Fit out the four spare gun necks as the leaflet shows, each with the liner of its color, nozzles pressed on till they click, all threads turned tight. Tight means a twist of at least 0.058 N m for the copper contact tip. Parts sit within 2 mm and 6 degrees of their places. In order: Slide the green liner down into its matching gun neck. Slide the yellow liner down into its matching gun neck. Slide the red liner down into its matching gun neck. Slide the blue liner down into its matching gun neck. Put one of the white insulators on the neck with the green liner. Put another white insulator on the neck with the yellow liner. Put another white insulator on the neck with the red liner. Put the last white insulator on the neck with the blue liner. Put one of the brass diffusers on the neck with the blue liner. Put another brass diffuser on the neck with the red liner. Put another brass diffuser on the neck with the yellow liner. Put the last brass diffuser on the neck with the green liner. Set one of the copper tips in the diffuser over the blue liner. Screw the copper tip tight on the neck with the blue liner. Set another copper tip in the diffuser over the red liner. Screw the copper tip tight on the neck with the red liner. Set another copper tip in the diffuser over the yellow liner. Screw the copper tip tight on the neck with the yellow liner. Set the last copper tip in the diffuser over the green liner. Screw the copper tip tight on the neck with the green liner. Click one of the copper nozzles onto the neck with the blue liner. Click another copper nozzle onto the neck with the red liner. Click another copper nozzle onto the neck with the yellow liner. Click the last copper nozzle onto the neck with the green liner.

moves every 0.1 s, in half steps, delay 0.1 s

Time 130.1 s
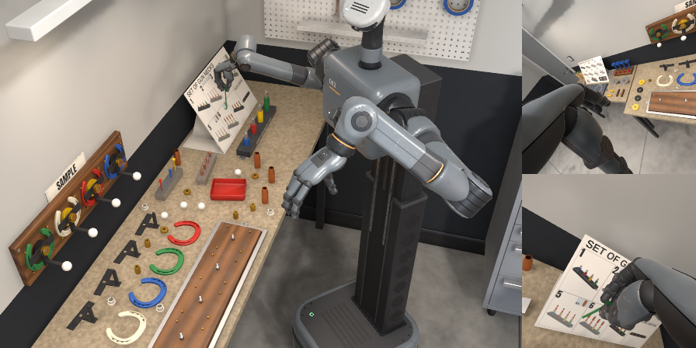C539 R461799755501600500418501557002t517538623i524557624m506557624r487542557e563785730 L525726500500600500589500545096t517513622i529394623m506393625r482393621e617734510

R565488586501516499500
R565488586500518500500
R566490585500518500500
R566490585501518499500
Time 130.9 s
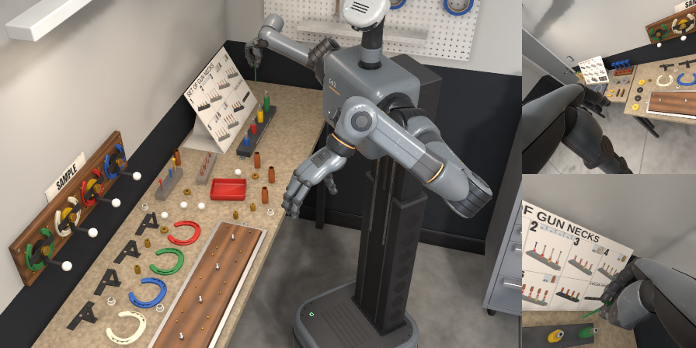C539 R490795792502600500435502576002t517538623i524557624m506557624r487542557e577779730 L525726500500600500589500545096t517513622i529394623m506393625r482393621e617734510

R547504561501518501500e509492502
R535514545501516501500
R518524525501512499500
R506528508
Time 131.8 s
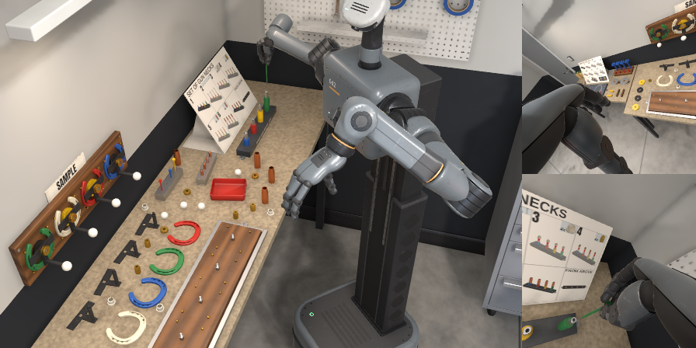C539 R500800804503600500446501584002t516538623i524557624m506557624r486543557e579778730 L525726500500600500589500545096t517513622i529394623m506393625r482393621e617734510

R497524497501502501500
R497532497
R497534497503500500500
R497530497503500500500
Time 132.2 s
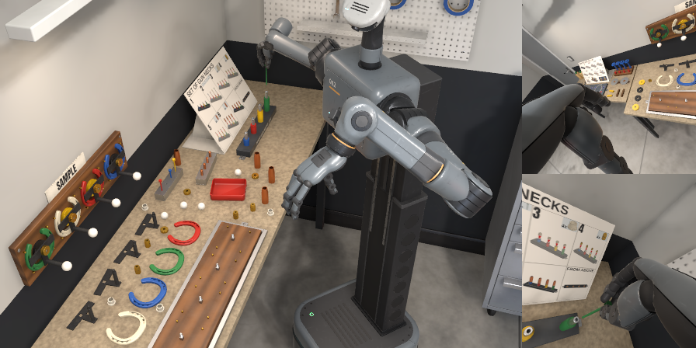C539 R500805804502600501447501585002t516538623i524557624m506557624r486543557e579780728 L525726500500600500589500545096t517513622i529394623m506393625r482393621e617734510

R499522499
R501514499501500501500
hold
hold
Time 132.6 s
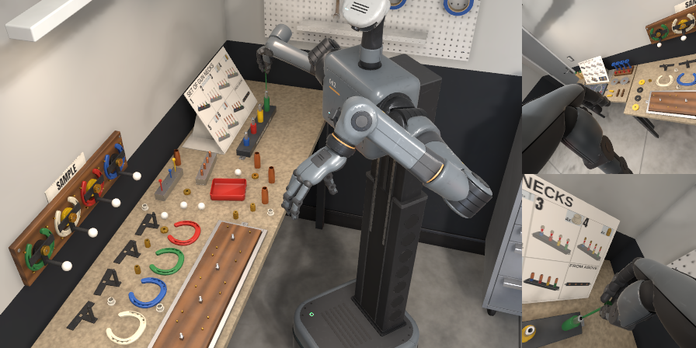C539 R499810804502600502447499585002t516538623i524557624m506557624r486543557e579782726 L525726500500600500589500545096t517513622i529394623m506393625r482393621e617734510

hold
R499502501
R499506501
R499508499500500497500
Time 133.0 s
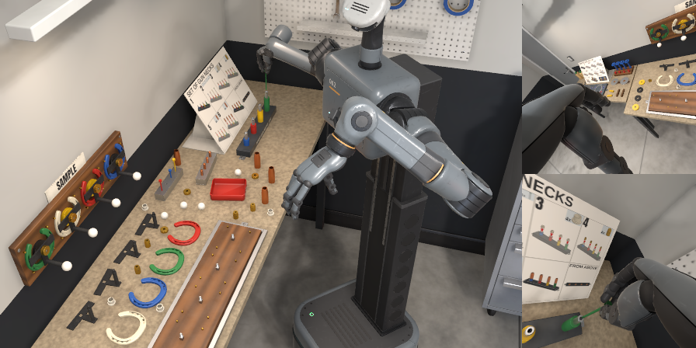C539 R499810804502600502447499585002t516538623i524557624m506557624r486543557e579782726 L525726500500600500589500545096t517513622i529394623m506393625r482393621e617734510

R500508500
R500506500500500500500
R500508500
R500508500
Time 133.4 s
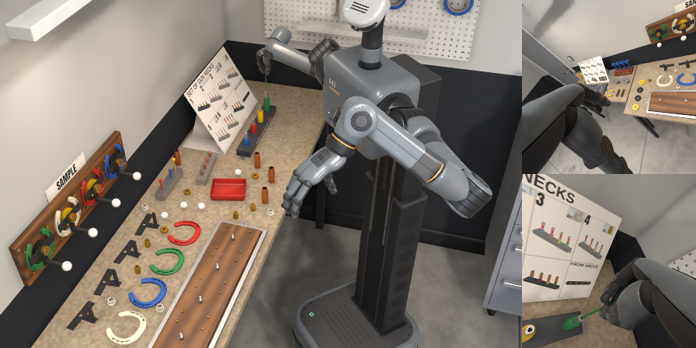C539 R499812804503600502447499585002t516538623i524557624m506557624r486543557e579782725 L525726500500600500589500545096t517513622i529394623m506393625r482393621e617734510

R500508500
hold
hold
hold
R500502500t501508498i500496499m500495498
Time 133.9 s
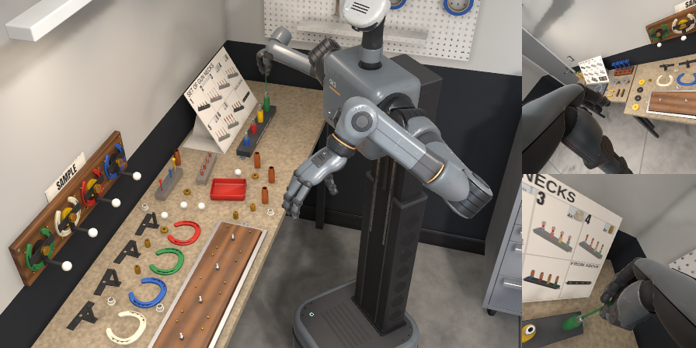C539 R499812804502600503447499585002t516538623i524557624m506557624r486543557e579782725 L525726500500600500589500545096t517513622i529394623m506393625r482393621e617734510

R500498500t500503499i500499499m500498499
Rt500499500i500501500m500501500
Ri500501500m500501500
R500496503497500503500t500499500i500502500m500502500
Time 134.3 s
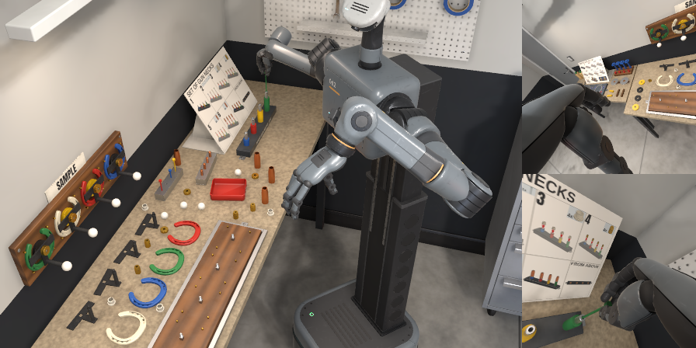C539 R499812804502600502447499585005t516537623i525559624m506558624r486543557e579782725 L525726500500600500589500545096t517513622i529394623m506393625r482393621e617734510

R499494504495500506500t500498500i500502500m500503500
R499488504495500506500t500495500i500505500m500505500r500499501
R499484501t500494500r500499505
R500484500i500502500r500497507
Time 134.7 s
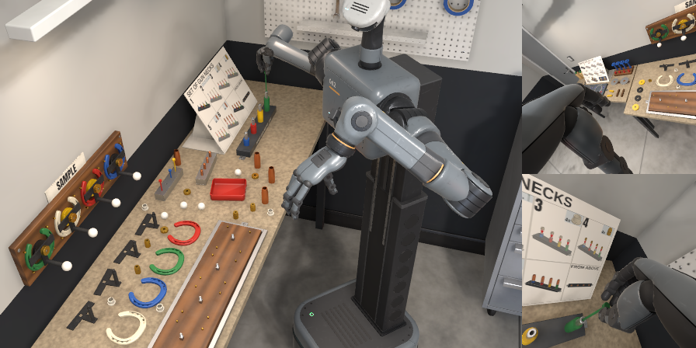C539 R499810804499600499447500585013t516533623i525562624m506562624r487542557e579782726 L525726500500600500589500545096t517513622i529394623m506393625r482393621e617734510

R501484499t501503500i500499500m500497500r500498508
R500488500t501505500i500497500m500495500
R500494500
R500498500t500504500i500497500m500495500
